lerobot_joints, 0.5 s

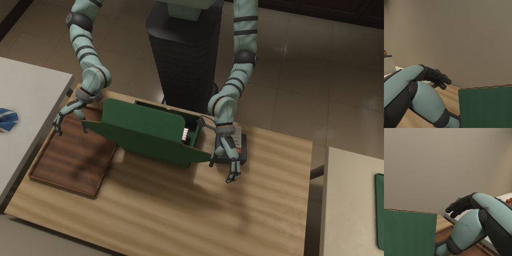R joints 53 31 -46 78 15 -84 147, 683 -195 202, 72 17 -67, 48 -83 30, 65, tips 13 0 105, 18 79 106, 3 78 105. L joints 36 20 -3 80 1 -63 102, 682 326 205, 72 -17 -67, -48 -82 -30, 65, tips 13 -1 104, 20 -78 106, 5 -78 105. Torso joints 348. Base. Camera 846 294 903, -37 -12 -92, -27 96 -2
{"right_j1.pos": 52.5, "right_j2.pos": 31.0, "right_j3.pos": -45.9, "right_j4.pos": 78.4, "right_j5.pos": 14.6, "right_j6.pos": -84.3, "right_j7.pos": 147.4, "right_grip.pos": 81, "right_thumb_x.pos": 12.5, "right_thumb_y.pos": 0.4, "right_thumb_z.pos": 104.9, "right_index_x.pos": 17.7, "right_index_y.pos": 78.7, "right_index_z.pos": 105.8, "right_middle_x.pos": 3.1, "right_middle_y.pos": 77.9, "right_middle_z.pos": 105.2, "left_j1.pos": 36.4, "left_j2.pos": 20.5, "left_j3.pos": -2.9, "left_j4.pos": 80.0, "left_j5.pos": 0.7, "left_j6.pos": -62.5, "left_j7.pos": 102.3, "left_grip.pos": 80, "left_thumb_x.pos": 12.6, "left_thumb_y.pos": -1.1, "left_thumb_z.pos": 104.4, "left_index_x.pos": 20.0, "left_index_y.pos": -78.1, "left_index_z.pos": 105.6, "left_middle_x.pos": 5.3, "left_middle_y.pos": -78.3, "left_middle_z.pos": 105.3, "t1.pos": 348.2, "forward.pos": 0.0, "left.pos": 0.0, "turn_left.pos": 0.0}

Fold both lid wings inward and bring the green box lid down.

{"right_j1.pos": 45.6, "right_j2.pos": 27.4, "right_j3.pos": -42.7, "right_j4.pos": 89.9, "right_j5.pos": 13.2, "right_j6.pos": -101.1, "right_j7.pos": 152.7, "right_grip.pos": 83, "right_thumb_x.pos": 13.3, "right_thumb_y.pos": -1.4, "right_thumb_z.pos": 104.3, "right_index_x.pos": 17.7, "right_index_y.pos": 79.0, "right_index_z.pos": 105.7, "right_middle_x.pos": 3.1, "right_middle_y.pos": 78.2, "right_middle_z.pos": 105.2, "left_j1.pos": 28.5, "left_j2.pos": 15.5, "left_j3.pos": -2.6, "left_j4.pos": 93.9, "left_j5.pos": -4.1, "left_j6.pos": -73.5, "left_j7.pos": 107.0, "left_grip.pos": 84, "left_thumb_x.pos": 13.1, "left_thumb_y.pos": 1.1, "left_thumb_z.pos": 104.6, "left_index_x.pos": 20.0, "left_index_y.pos": -78.1, "left_index_z.pos": 105.5, "left_middle_x.pos": 5.2, "left_middle_y.pos": -78.4, "left_middle_z.pos": 105.3, "t1.pos": 348.8, "forward.pos": 0.0, "left.pos": 0.1, "turn_left.pos": 0.0}
